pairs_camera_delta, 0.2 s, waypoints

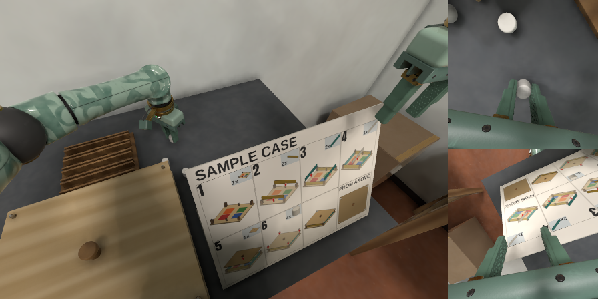R 291 -62 314, 1 62 78, -97 19 -14, 52. L -177 -43 649, 0 62 79, -84 -42 33, 20. Base. Head 0 52. Camera 516, 0 -62 -79

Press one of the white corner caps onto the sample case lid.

R: position x=+0 y=+0 z=+0 | L: position x=+0 y=-21 z=-28 rotation rx=-0.1 ry=+0.0 rz=+0.0 grip=-20 | base forward=+0 left=+0 turn_left=+0.0
